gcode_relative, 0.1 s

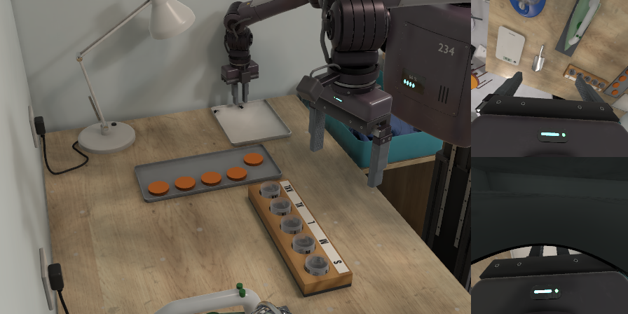R 63 -749 835, 0 0 -100, -98 19 0, 22. L 558 179 1269, 0 0 -100, 0 -100 0, 110. Base. Camera 1148 722 1774, -49 -68 -53, -81 59 -1

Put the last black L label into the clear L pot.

T1 G91 G1 X-0.2 Y0.2 Z-5.1
